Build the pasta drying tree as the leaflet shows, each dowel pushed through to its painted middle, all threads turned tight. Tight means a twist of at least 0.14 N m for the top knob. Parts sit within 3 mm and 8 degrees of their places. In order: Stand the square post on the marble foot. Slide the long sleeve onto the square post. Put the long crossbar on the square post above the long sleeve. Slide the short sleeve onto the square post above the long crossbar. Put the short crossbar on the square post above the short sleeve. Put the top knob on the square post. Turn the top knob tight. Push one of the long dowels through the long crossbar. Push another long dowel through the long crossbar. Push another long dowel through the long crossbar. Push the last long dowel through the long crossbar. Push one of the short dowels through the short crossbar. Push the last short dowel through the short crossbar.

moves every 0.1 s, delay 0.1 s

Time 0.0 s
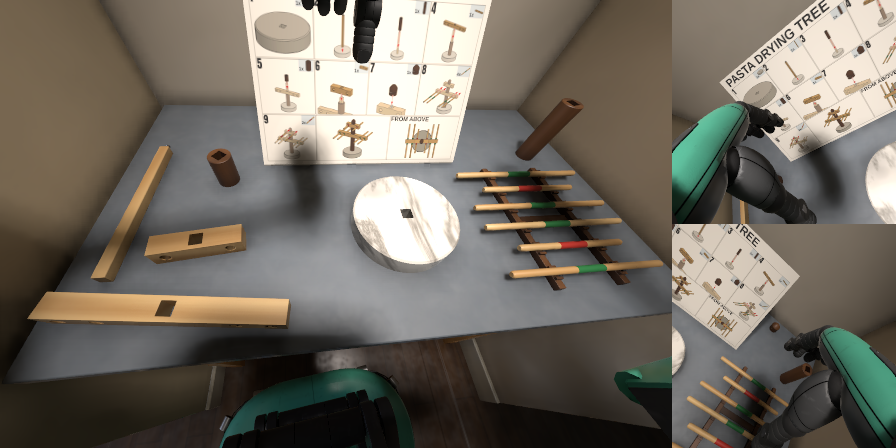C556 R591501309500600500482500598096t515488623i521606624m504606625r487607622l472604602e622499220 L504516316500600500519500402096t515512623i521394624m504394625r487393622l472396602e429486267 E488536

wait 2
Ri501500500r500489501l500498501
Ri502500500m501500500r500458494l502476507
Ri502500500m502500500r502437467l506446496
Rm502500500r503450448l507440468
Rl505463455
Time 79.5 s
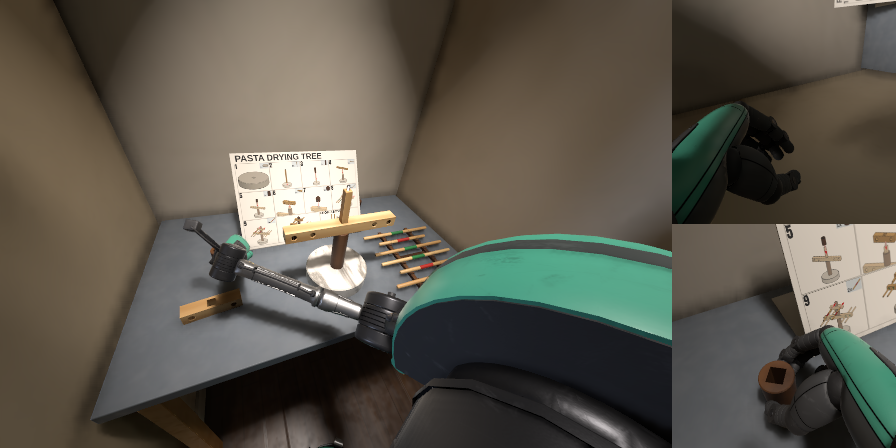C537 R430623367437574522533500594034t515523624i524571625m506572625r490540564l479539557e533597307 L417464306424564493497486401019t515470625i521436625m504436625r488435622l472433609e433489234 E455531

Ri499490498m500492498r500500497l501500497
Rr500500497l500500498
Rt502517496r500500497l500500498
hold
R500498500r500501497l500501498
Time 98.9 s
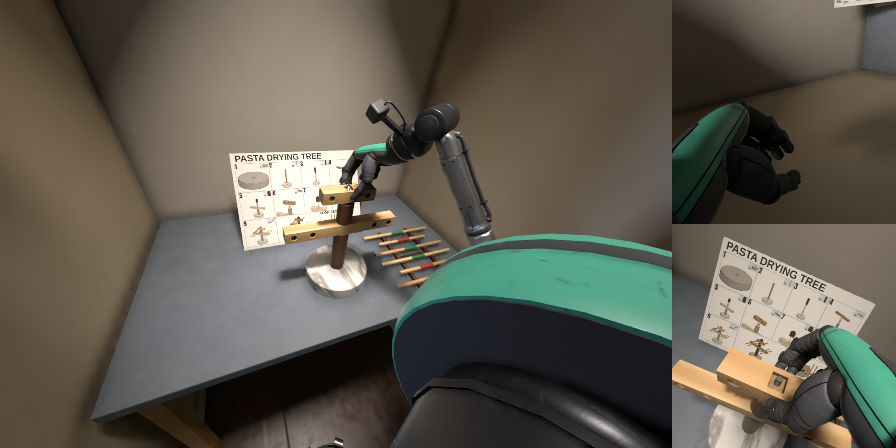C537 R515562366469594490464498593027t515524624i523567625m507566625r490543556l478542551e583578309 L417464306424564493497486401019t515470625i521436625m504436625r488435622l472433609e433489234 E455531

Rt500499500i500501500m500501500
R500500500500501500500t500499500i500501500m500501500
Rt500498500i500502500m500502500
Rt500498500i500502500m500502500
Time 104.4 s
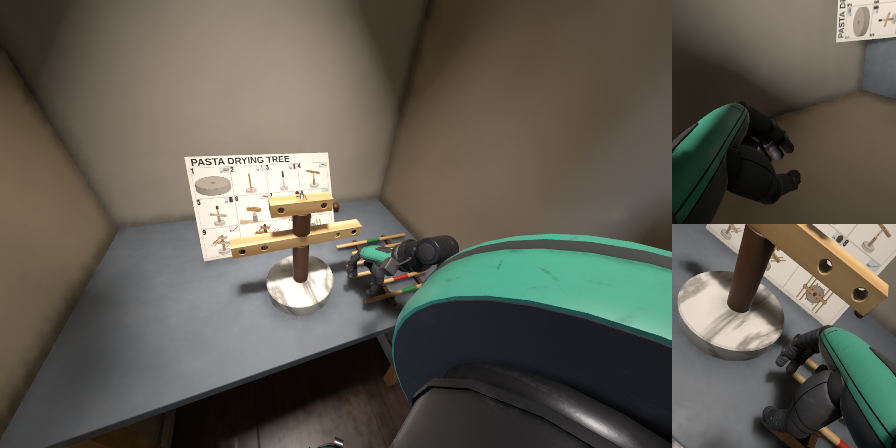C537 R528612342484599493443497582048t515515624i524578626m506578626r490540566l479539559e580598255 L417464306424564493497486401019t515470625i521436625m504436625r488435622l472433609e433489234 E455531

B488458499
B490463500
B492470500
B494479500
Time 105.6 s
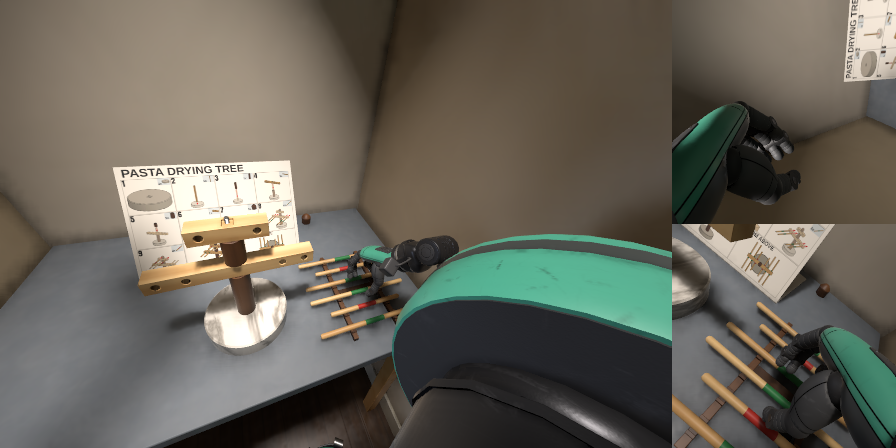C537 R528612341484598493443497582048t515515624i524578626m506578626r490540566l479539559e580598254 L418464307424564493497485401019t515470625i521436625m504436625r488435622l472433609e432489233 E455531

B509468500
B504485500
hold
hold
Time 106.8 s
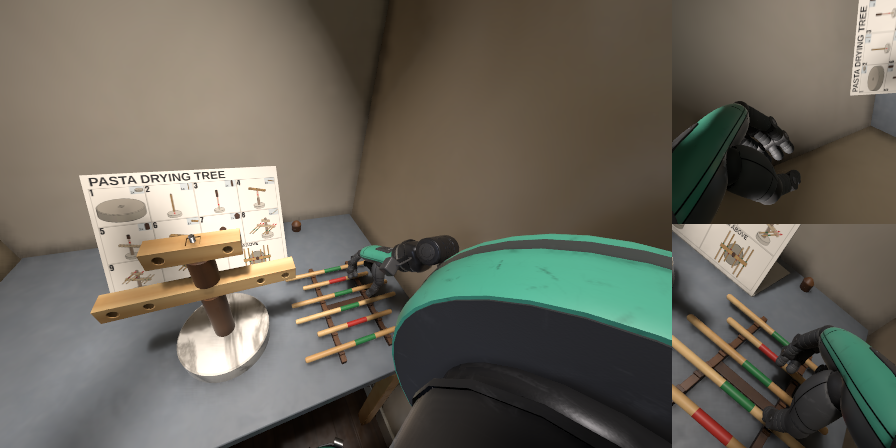C536 R528612342484599493443497582048t515515624i524578626m506578626r490540566l479539559e581598255 L417464306424564493497486401019t515470625i521436625m504436625r488435622l472433609e433489235 E455531

E507502
E529509
E561518
E591527
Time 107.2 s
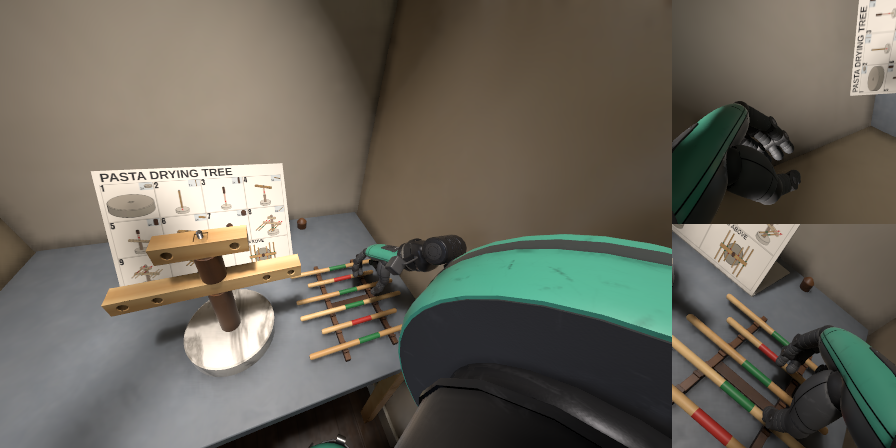C539 R538611339484599495450497587048t515515624i524578626m506578626r490540566l479539559e582597248 L424463313423564500488486402019t515470625i521436625m504436625r488435622l472433609e434488240 E460533

E605531
E597529
E569521
hold
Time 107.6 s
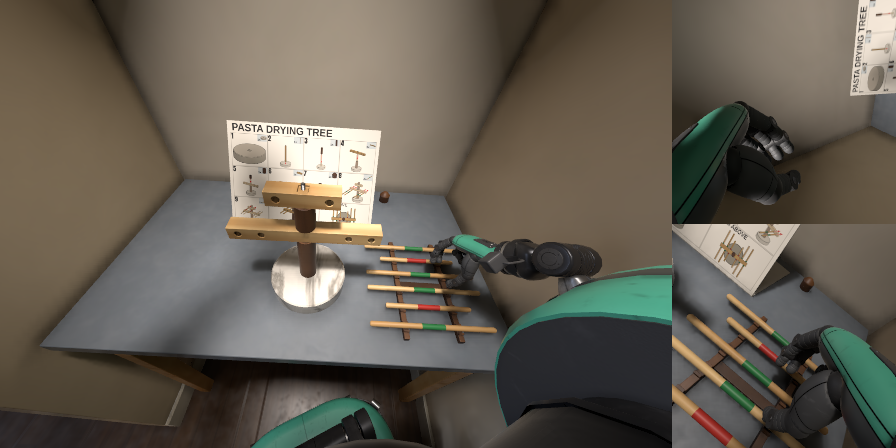C547 R577609318483599501487497599048t515515624i524578626m506578626r490540566l479539559e583594216 L462460337429564529452486414019t515470625i521436625m504436625r488435622l472433609e443486266 E482539

hold
hold
hold
hold
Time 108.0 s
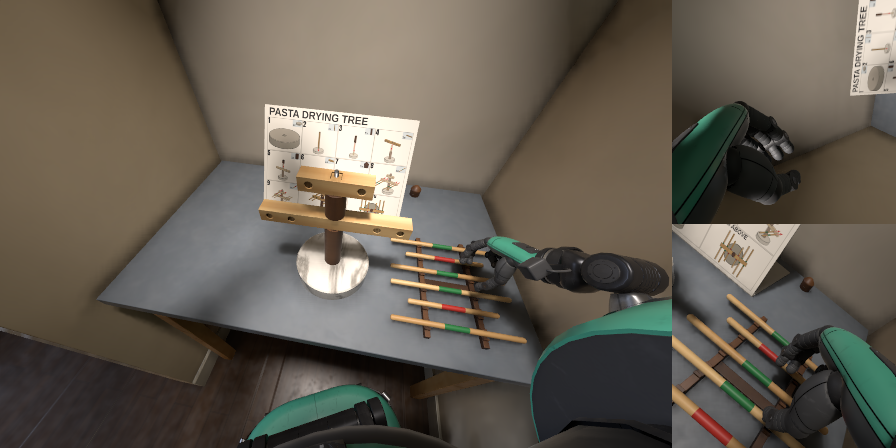C548 R582608314483599502493497600048t515515624i524578626m506578626r490540566l479539559e583594212 L468460339431564533447486416019t515470625i521436625m504436625r488435622l472433609e445485270 E485540

hold
R498499508501501500500
R496498518503502500500
R493497531505503499500
R491497540506503499500
R491497548506503498500
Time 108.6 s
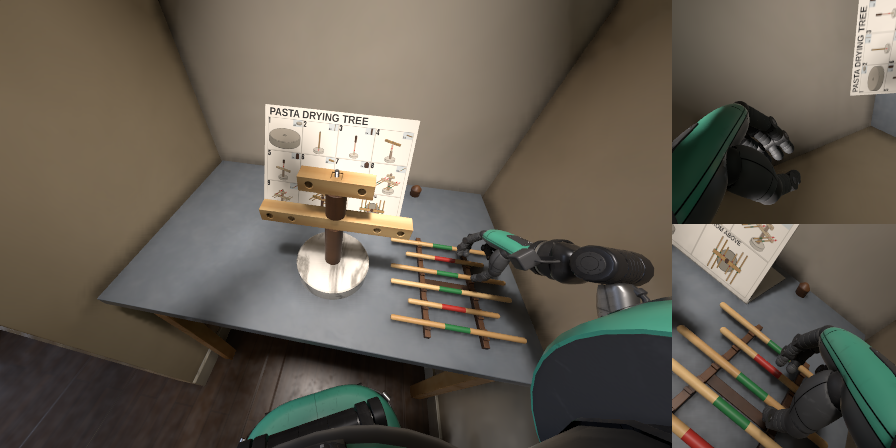C548 R580607323484598507496492600048t515515624i524578626m506578626r490540566l479539559e584597220 L468460339431564533447486416019t515470625i521436625m504436625r488435622l472433609e445485270 E485540

R491498551506503498500
R493498554506502497500
R494499554505500496500
R497499555503498496500
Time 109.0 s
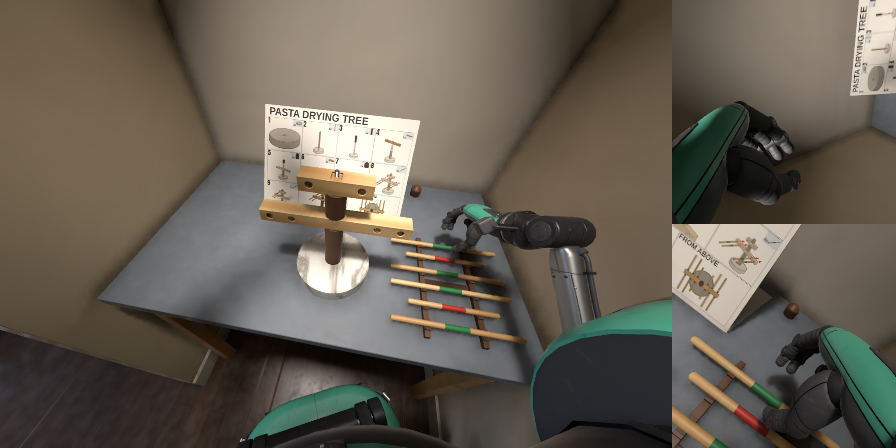C548 R577607343487598515498485599048t515515624i524578626m506578626r490540566l479540559e587599238 L468460339431564533447486416019t515470625i521436625m504436625r488435622l472433609e445485270 E485540

R498499556500496495500
R499497557498493495500e506487559
R499496557497491495500e504482561
R499495557495489495500e502476563
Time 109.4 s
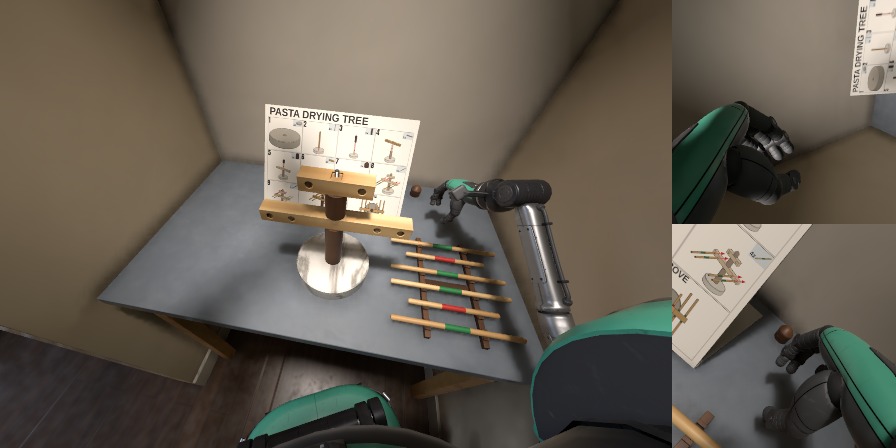C548 R577606366493599513490487599048t515515624i524578626m506578626r490540566l479540559e589594262 L468460339431564533447486417019t515470625i521436625m504436625r488435622l472433609e445485270 E485540

R499495556494488494500e498470563
R498496555494489495500e491467561
R497501552494490496500e483466556
R497508544496493497500
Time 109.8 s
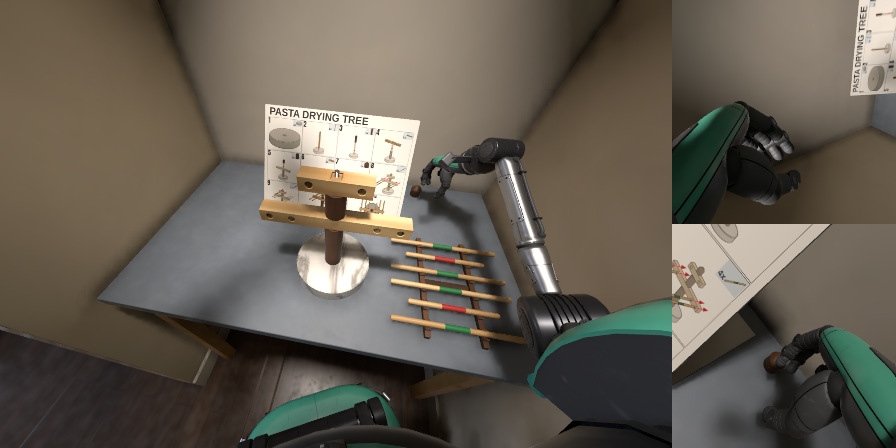C548 R577605388498600503475497597048t515515624i524578626m506578626r490540566l479540559e586581286 L468460339431564533447486416019t515470625i521436625m504436625r488435622l472433609e445485270 E485540

R496512535498495498500
R497515522
R497514512
R499510504
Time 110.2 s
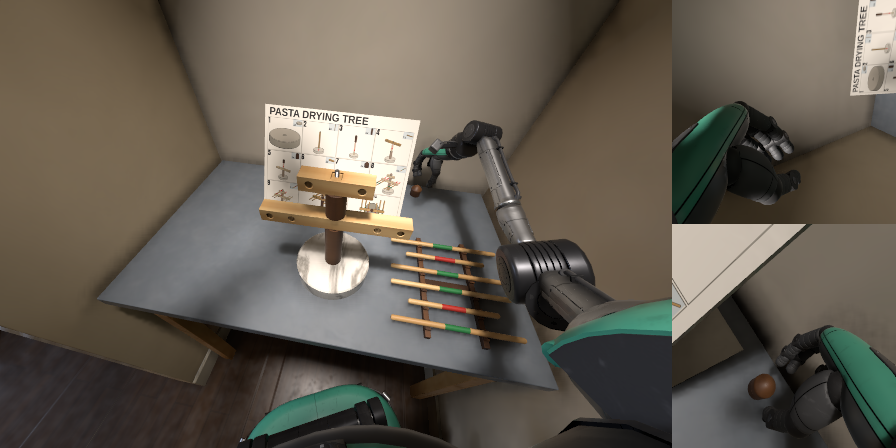C548 R576610400501600499469501595048t515515624i524578626m506578626r490540566l479540559e581574296 L468460339431564533447486416019t515470625i521436625m504436625r488435622l472433609e445485269 E485540

R499504501
hold
hold
hold
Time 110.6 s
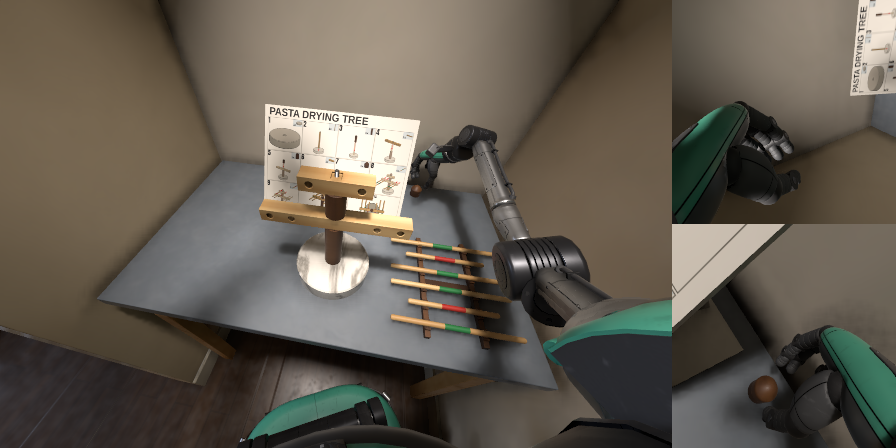C548 R576612401501600499469501595048t515515624i524578626m506578626r490540566l479540559e580574296 L468460339431564533447486416019t515470625i521436625m504436625r488435622l472433609e445485270 E485540

R500503500
R500506499
R500512499
R501515499
R501518500
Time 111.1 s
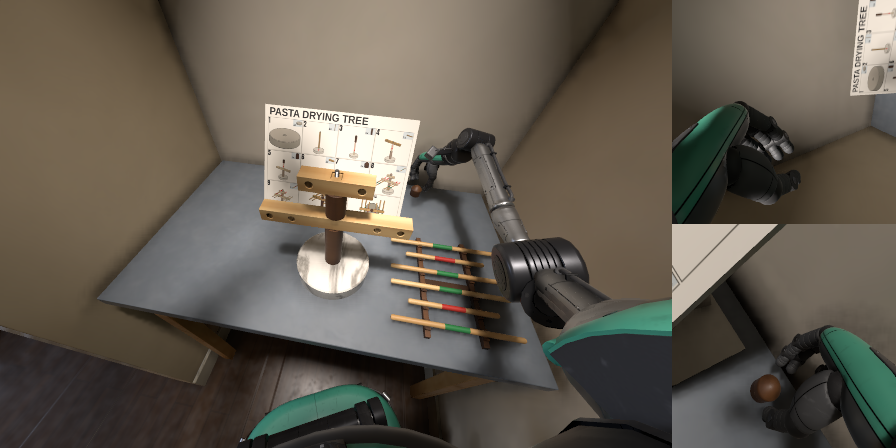C548 R576615400500600499469501595048t515515624i524578626m506578626r490540566l479540559e580575295 L468460339431564533447486416019t515470625i521436625m504436625r488435622l472433609e445485270 E485540

R501518500
R500515500
R500511499
hold
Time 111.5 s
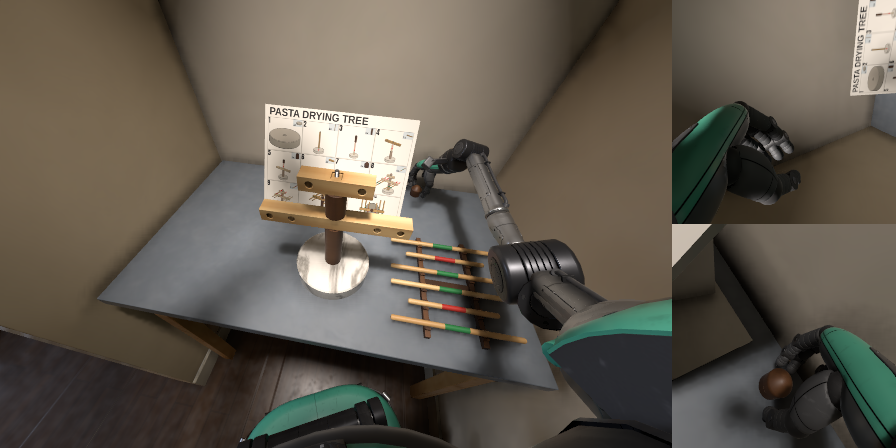C548 R576622400500600499469501595048t515515624i524578626m506578626r490540566l479539559e579576295 L468460339431564533447486416019t515470625i521436625m504436625r488435622l472433609e445485270 E485540

R500502499
hold
Rt500505500i500494500m500494500
hold
Rt500505500i500493500m500494500
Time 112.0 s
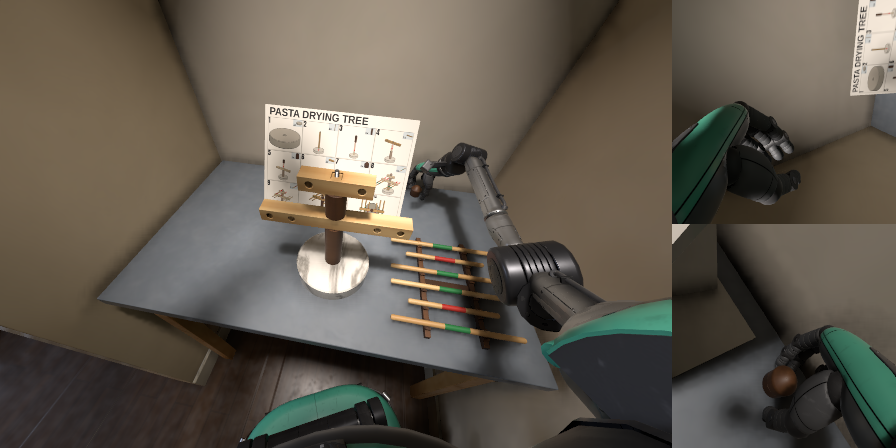C548 R576623400501600499469501595042t515518624i524575626m506575626r490540566l479539559e579576295 L468460339431564533447486416019t515470625i521436625m504436625r488435622l472433609e445485270 E485540

Rt500505500i500493500m500494500
Rt500504500i500493500m500494500
Rt500504500i500492500m500494500
Rt500500499i500497499m500494499
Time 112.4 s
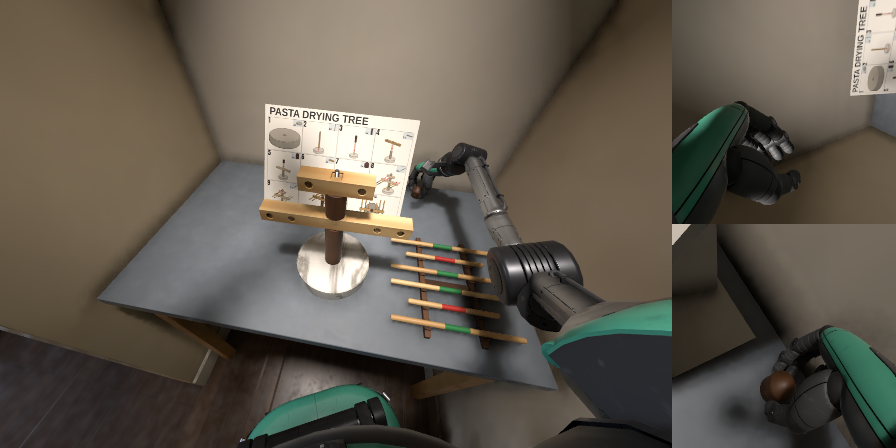C548 R576623400501600499469501595030t515522625i524567626m506568626r490540566l479540559e579576295 L468460339431564533447486416019t515470625i521436625m504436625r488435622l472433609e445485270 E485540

Rt501505499i500497499m500498499
Rt501511498i499496498m500498498r500500498l500500498
Rt501515497i499495498m500497498r500500497
Ri499494498m500496498r500500497l500500497
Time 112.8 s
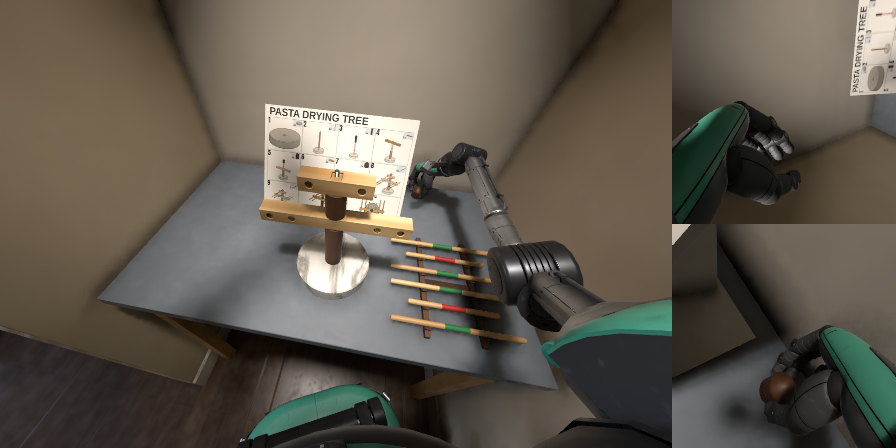C548 R576623400501600499469501595028t515523624i524566626m506567625r490540565l479540558e579576295 L468460339431564533447486416019t515470625i521436625m504436625r488435622l472433609e445485270 E485540

Rm500494498r500500497
Rt501511498i499493499r500500497l501501498
Rr500500497l501501498
hold
